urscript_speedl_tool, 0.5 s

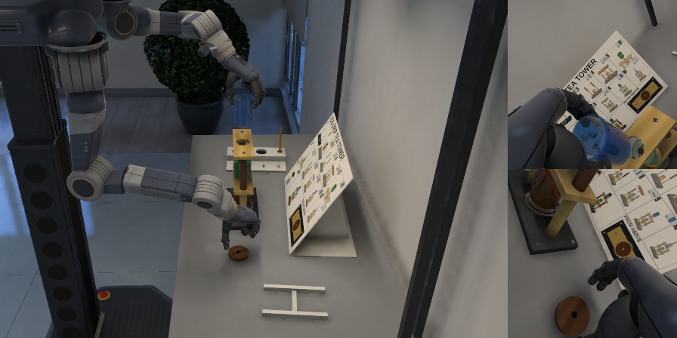R -26 876 1124, 0 100 0, 74 1 67, 72, tips 15 3 125, 24 90 126, 6 90 126, -10 40 66, -22 39 60. L -19 569 1368, 0 100 0, -96 0 27, 51, tips 15 -14 124, 24 -79 126, 6 -80 125, -10 -42 56, -22 -42 51. Base. Camera 939, 1 50 87, 100 -2 0

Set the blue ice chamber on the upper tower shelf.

speedl(in_tool([0.001, -0.002, 0.017, 0.00, 0.01, -0.03]), a=5) # right
rq_move(64) # right
set_thumb([0.000, 0.000, 0.000]) # right
set_index([0.000, 0.000, 0.000]) # right
set_middle([0.000, 0.000, 0.000]) # right
set_ring([0.000, 0.000, 0.000]) # right
set_little([0.000, 0.000, 0.000]) # right
speedl(in_tool([0.023, -0.001, 0.051, 0.00, 0.00, 0.04]), a=5) # left
rq_move(159) # left
set_thumb([0.000, 0.000, 0.000]) # left
set_index([0.000, 0.000, 0.000]) # left
set_middle([0.000, 0.000, 0.000]) # left
set_ring([0.000, 0.000, 0.000]) # left
set_little([0.000, 0.000, 0.000]) # left
set_base([0.000, 0.000, 0.000])
